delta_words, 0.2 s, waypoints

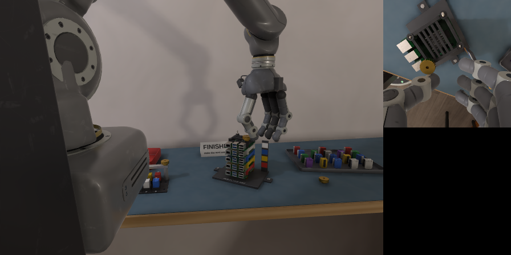R 190 158 584, 0 100 0, 92 0 39, 28, tips 0 -24 175, 30 26 178, 0 27 178, -30 26 178. Base. Camera 310, -1 23 97, 100 4 0

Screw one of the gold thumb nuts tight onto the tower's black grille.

R left 25 away 7 tipaway 0 open 4t500496501i500500500m500500500 B500500500
